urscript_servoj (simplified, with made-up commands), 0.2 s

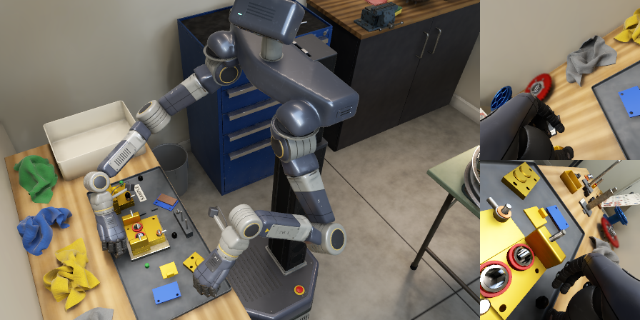R joints 7 60 -68 37 92 -58 -88, 604 7 50, 21 2 -98, -12 99 0, 28, tips 14 25 125, 24 68 125, 6 68 125, -10 40 66, -21 40 59. L joints 88 39 -72 119 34 -87 15, 425 353 196, 0 0 -100, -98 -17 0, 12, tips 15 -28 124, 15 -66 126, 6 -43 74, -10 -40 66, -22 -39 60. Torso joints 646. Base. Camera 638 915 1272, -34 -62 -71, -88 48 0
right: servoj([0.1248, 1.0463, -1.1936, 0.6392, 1.5999, -1.0172, -1.5335])
right: rq_move(181)
right: set_thumb([0.014, 0.025, 0.125])
right: set_index([0.024, 0.068, 0.125])
right: set_middle([0.006, 0.068, 0.125])
right: set_ring([-0.010, 0.040, 0.066])
right: set_little([-0.021, 0.040, 0.059])
left: servoj([1.5367, 0.6781, -1.2526, 2.0691, 0.6001, -1.5216, 0.2588])
left: rq_move(224)
left: set_thumb([0.015, -0.028, 0.124])
left: set_index([0.015, -0.066, 0.126])
left: set_middle([0.006, -0.043, 0.074])
left: set_ring([-0.010, -0.040, 0.066])
left: set_little([-0.022, -0.039, 0.060])
set_torso([0.646])
set_base([0.000, 0.000, 0.0000])

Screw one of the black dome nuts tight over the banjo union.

right: servoj([0.1189, 1.0443, -1.1891, 0.6253, 1.6030, -1.0182, -1.5486])
right: set_thumb([0.015, 0.025, 0.125])
right: set_index([0.024, 0.068, 0.126])
right: set_middle([0.006, 0.069, 0.126])
right: set_ring([-0.010, 0.040, 0.067])
left: rq_move(225)
left: set_thumb([0.015, -0.027, 0.124])
left: set_index([0.015, -0.065, 0.126])
left: set_ring([-0.010, -0.040, 0.067])
left: set_little([-0.021, -0.040, 0.060])
set_base([0.000, 0.000, 0.0001])
